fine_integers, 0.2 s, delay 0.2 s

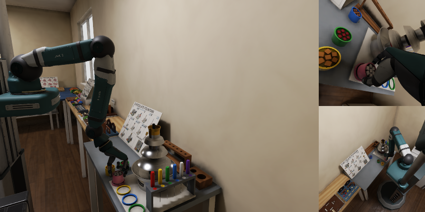R 403 -140 56, -11 -16 -98, 99 -14 -9, 29, tips 16 15 124, 15 74 125, 6 45 62. Base. Camera 325 -962 564, 31 92 -22, 95 -32 0
40281,-13988,5565,23117,20305,-2952,2931,1577,1535,12414,1506,7433,12525,638,4498,6232,0,0,0

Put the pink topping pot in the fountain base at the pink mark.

40284,-13983,4762,23119,20310,-2956,1404,1710,3188,12127,1737,5784,12230,640,4452,6267,-1,-2,-1
